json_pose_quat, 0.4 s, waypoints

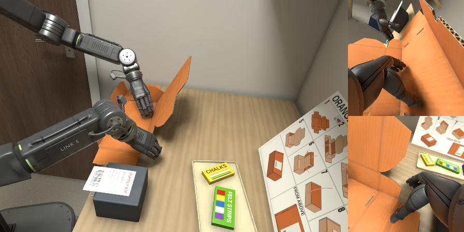R 544 -86 900, -3 49 -87, 93 -31 -21, 81, tips 13 -10 103, 18 89 104, 3 89 105, -10 90 102, -23 85 87. L 569 151 864, 25 -5 -97, -9 99 -7, 81, tips 12 12 102, 18 -89 104, 4 -90 105, -10 -90 102, -23 -88 86. Base. Camera 482 -645 1442, 21 77 -60, 97 -21 7
{"right": {"position": [0.544, -0.086, 0.900], "rotation": [0.217, -0.800, -0.544, -0.130], "gripper": 0.081, "thumb": [0.013, -0.010, 0.103], "index": [0.018, 0.089, 0.104], "middle": [0.003, 0.089, 0.105], "ring": [-0.010, 0.090, 0.102], "little": [-0.023, 0.085, 0.087]}, "left": {"position": [0.569, 0.151, 0.864], "rotation": [0.125, -0.049, 0.990, -0.029], "gripper": 0.081, "thumb": [0.012, 0.012, 0.102], "index": [0.018, -0.089, 0.104], "middle": [0.004, -0.090, 0.105], "ring": [-0.010, -0.090, 0.102], "little": [-0.023, -0.088, 0.086]}, "base": [0.000, 0.000, 0.000]}

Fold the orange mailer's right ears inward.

{"right": {"position": [0.540, -0.055, 0.887], "rotation": [0.231, -0.795, -0.539, -0.152], "little": [-0.023, 0.088, 0.085]}, "left": {"position": [0.568, 0.152, 0.855], "rotation": [0.122, -0.049, 0.990, -0.049], "gripper": 0.074, "thumb": [0.018, 0.007, 0.104], "middle": [0.004, -0.089, 0.105], "little": [-0.023, -0.087, 0.086]}}
